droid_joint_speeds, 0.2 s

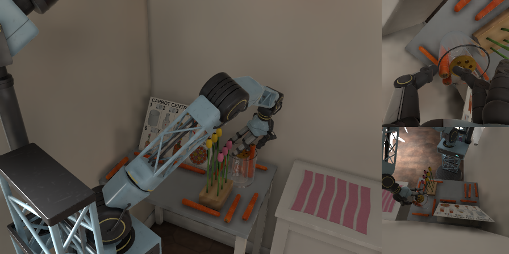R joints 27 46 34 79 -15 59 -149, 849 -28 932, 5 20 -98, -91 42 4, 33, tips 0 -29 176, 30 121 160, 0 27 178, -30 124 158. Torso joints 415. Base. Camera -316 -678 1806, 64 57 -51, 68 -74 2

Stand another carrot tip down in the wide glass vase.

[0.00, 0.00, 0.00, 0.00, 0.00, 0.01, 0.00, 0.78, 0.000, 0.000, 0.000, 0.000, 0.006, -0.003, 0.000, 0.000, 0.000, 0.000, 0.000, 0.000, 0.000, 0.000, 0.000, 0.00]
